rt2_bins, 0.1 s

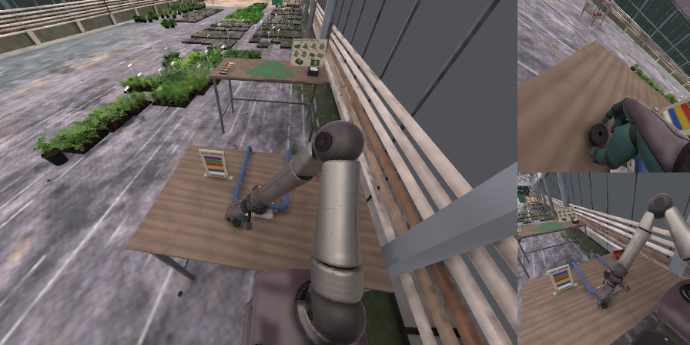R 370 295 27, 0 0 -100, 12 99 0, 32, tips 15 15 124, 15 79 125, 7 44 74, -10 40 66, -21 40 59. Base. Camera 21 161 778, 66 5 -75, 8 -100 0

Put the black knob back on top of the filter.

0 128 128 128 128 128 128 171 128 128 128 128 128 128 128 128 128 128 128 128 128 128 128 128 128 128
